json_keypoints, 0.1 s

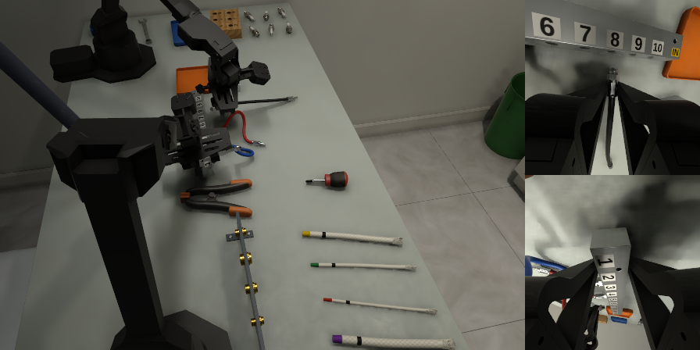R 213 -40 22, 22 39 -90, -98 13 -18, 30. L 289 122 39, -6 33 -94, 6 94 33, 10. Camera 151 -651 672, 20 62 -76, 95 -32 0
{"right": {"points": [187.2, -86.6, 129.2, 237.5, -43.6, 26.0, 188.7, -36.9, 17.2]}, "left": {"points": [296.0, 82.5, 152.2, 290.0, 136.6, 44.2, 288.2, 108.4, 34.3]}}

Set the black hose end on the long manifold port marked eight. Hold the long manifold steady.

{"right": {"points": [186.9, -86.4, 129.2, 235.4, -43.2, 25.7, 190.8, -37.0, 17.5]}, "left": {"points": [290.7, 83.5, 148.9, 282.8, 134.9, 39.9, 281.2, 110.0, 31.5]}}
